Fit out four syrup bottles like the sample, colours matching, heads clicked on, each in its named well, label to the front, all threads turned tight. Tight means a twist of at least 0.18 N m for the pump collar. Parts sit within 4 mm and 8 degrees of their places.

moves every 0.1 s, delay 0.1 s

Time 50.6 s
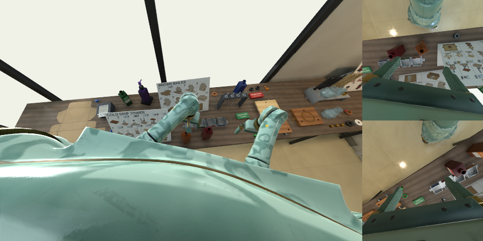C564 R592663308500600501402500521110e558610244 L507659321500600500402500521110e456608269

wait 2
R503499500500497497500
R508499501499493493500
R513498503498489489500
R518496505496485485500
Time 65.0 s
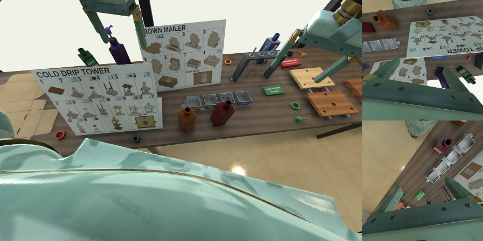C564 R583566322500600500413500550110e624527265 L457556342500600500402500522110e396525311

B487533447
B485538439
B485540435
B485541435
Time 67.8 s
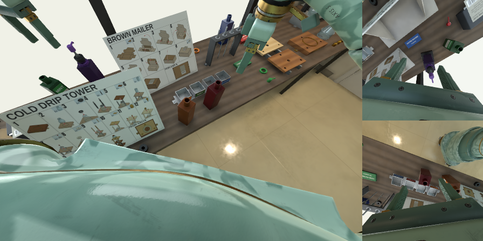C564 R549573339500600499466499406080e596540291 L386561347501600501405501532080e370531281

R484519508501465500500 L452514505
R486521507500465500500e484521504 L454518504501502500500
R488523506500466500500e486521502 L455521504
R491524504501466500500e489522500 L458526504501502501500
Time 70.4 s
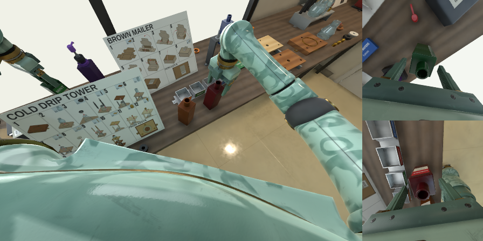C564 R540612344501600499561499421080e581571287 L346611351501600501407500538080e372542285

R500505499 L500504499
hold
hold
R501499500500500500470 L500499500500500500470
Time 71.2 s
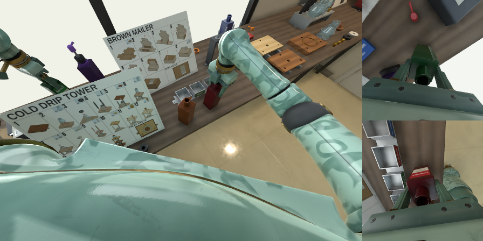C564 R540614344500600500561500421058e581571287 L346612351501600501407500538058e373543285

hold
R500488500500508500490 L501481500500502500490
R500477500500518500500 L501462500500503500500
R500471499501527500500e506483507 L501449499501505500500
R500471498501533500500 L503442499501506500500
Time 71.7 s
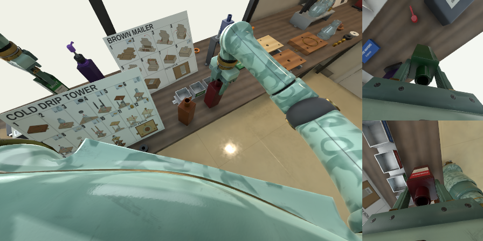C564 R540608344501600499545499411058e583568288 L346603351501600500409500541058e372540283

R500473498500535501500 L503442501501506500500
R501474499500535501500 L505444503501507500500
R501475498501535500500 L508445503501507500500
R501475497501536500500 L509445503501507500500
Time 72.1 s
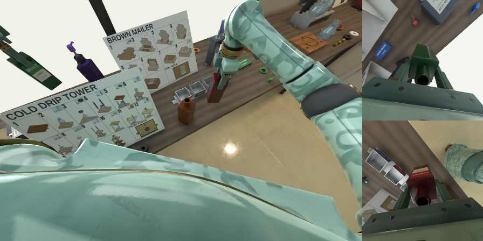C564 R540598344500600499493499400058e586559290 L348579351501600500413500550058e371535283

R502475496500536500500e507478503 L512446503501507500500
R502476495500534500500e507479502 L516447505501507500500
R503483494500527500500e508482500 L520449507501507500500
R503489493500521500500e509487498 L526452509501507500500e511475513
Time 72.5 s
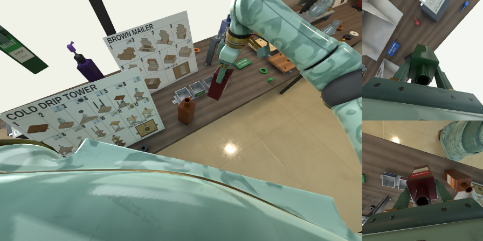C564 R541589342500600499444500417058e590549292 L354557353501600500419501559058e374530288

R503496492501517500500e509493497 L535459511501507501500e510474509
R504502491500515500500e509498496 L541468512501507501500e510476507
R503508493500514500500e506502496 L547480512501507500500e509481505
R502511495500512500500e504505497 L551490511500507500500e507485504
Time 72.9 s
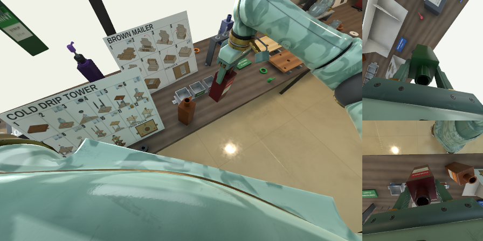C564 R542589339500600499424500435058e593546291 L369542359501600501426500567058e379520293

R501507497500507500500e502504498 L552495509500507500500e508487505
Re501500500 L552497509500507499500e509490507
L552498507500507500500e511493509
L553500504500507500500e511494509
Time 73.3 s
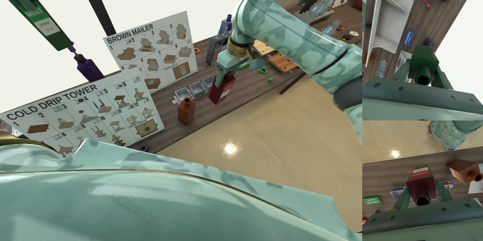C564 R542593338500600499419500442058e594548290 L392542363501600501433500574058e382515296

L554501502500507500500
L553502501500507500500
L553503500500506500500
L553504497500506499500
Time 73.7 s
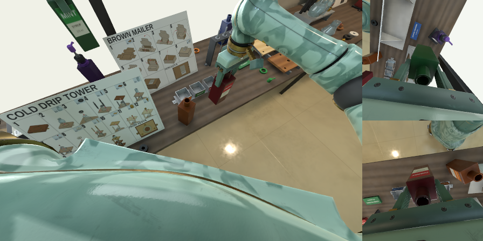C564 R542592338500600499419500442058e594548290 L418544365501600500442500581058e389512302

L552506495501507499500
L551508493501507500500
L551510491500507500500
L550513490500507500500
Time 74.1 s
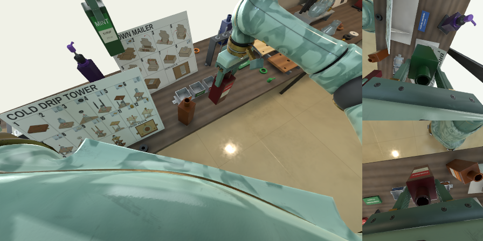C564 R542592338500600499419500442058e594548290 L438549364501600501450500586058e394512307

L548515489500507500500e521508517
L547518488500507500500e522510517
L545522487500507500500e520509514
L542525487500507499500e520510514
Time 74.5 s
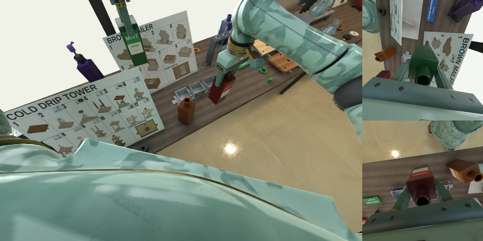C564 R542592338500600499419500442058e594548290 L459557360501600501459500591058e403515313

L538530486500507500500
L533535487500506500500
L527540489500505500500
L520542491499504500500
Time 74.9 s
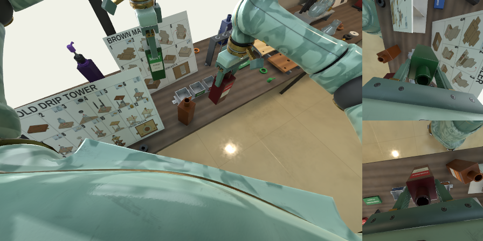C564 R542592338500600499419500442058e594548290 L475573355501600501468499595058e411522319

L512540494
L506535496
L502519497
L501504498
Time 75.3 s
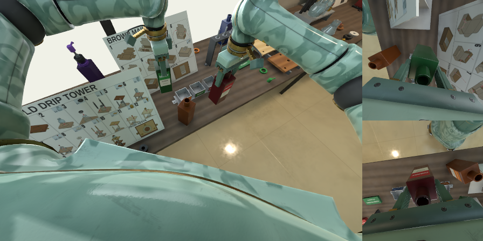C564 R542592338500600499419500442058e594548290 L480590353501600500470500595058e415532321

L500497499
hold
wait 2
R499497498 L499497498
hold
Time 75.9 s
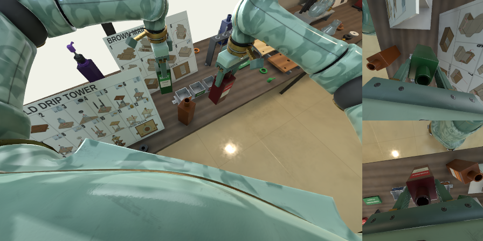C564 R542592338500600499419500442058e594548290 L480591353501600500470500595058e415533322

R499496498
R500496498
hold
hold
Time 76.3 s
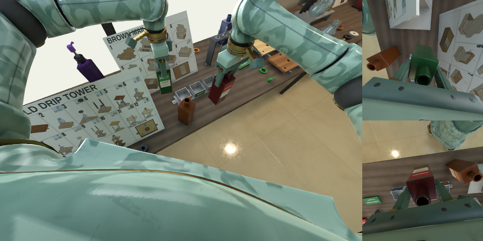C564 R542592338500600499419500442058e594548290 L480591353501600500470500595058e415533321

B501498502
B503494507
B507487515
B511480523
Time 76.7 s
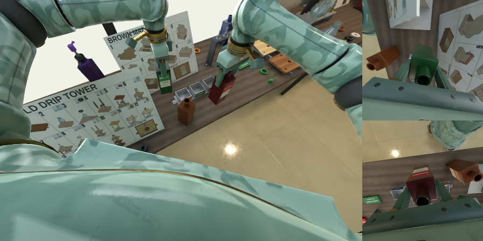C564 R542592338501600499419500442058e595548289 L480591353501600500470500595058e415533322

B514473530
L501497499 B517468536
B519464541
B521461545
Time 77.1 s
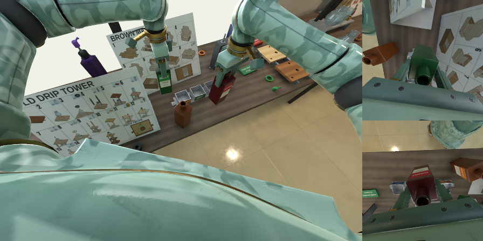C564 R542592338500600499419500442058e593548288 L480591353501600500470500595058e414533322

B524458549
B525457551
B525456551
B524457550
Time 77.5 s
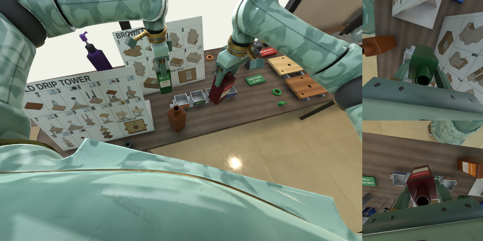C564 R542592338500600499419500442058e593548287 L480591353501600500470500595058e414533322

B523459548
B521461545
B519464541
B517469535
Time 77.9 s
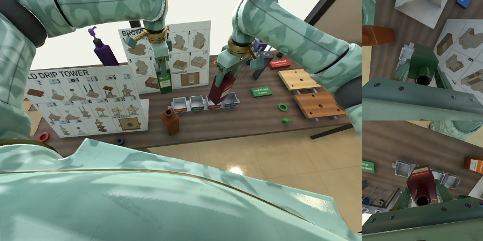C564 R542592338500600499419500442058e593548288 L480591353501600500470500595058e414533322

B514475528
B510482522
B506488515
B503494506
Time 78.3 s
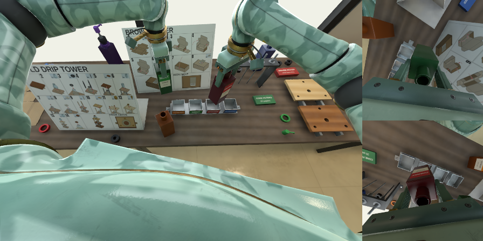C564 R542592338500600499419500442058e594548289 L480591353500600500470500595058e414533322

hold
hold
hold
R498499496500509500500
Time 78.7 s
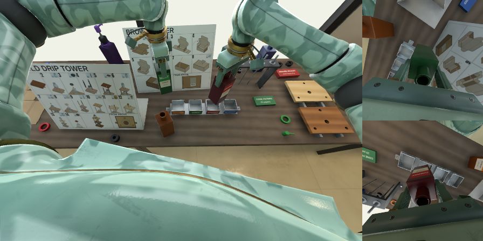C564 R542592338500600499419500442058e595548290 L480591353501600500470500595058e415533321

R497502495500519500500
R497505496500525500500
R498508497500527500500
R499511497500527500500
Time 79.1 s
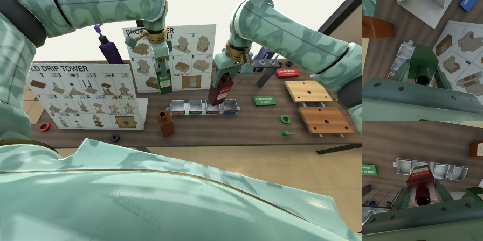C564 R541595337500600499405500469058e595547290 L480591353501600500470500595058e414533322

R500510498500524500500
R500504499500514500500
R500499499500505500500
hold
